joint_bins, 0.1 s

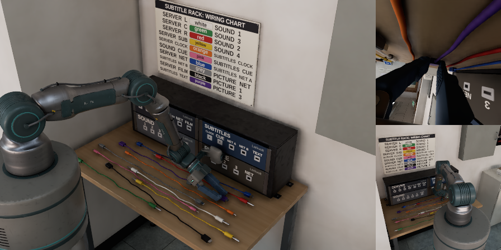R joints 28 87 73 79 -51 -17, 527 -478 19, -5 -84 -54, 99 -11 9, 20. Torso joints 367. Base. Camera -738 -980 1170, 76 40 -52, 46 -89 -1

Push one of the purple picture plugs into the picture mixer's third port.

127 125 135 117 118 136 29 128 128 128 128
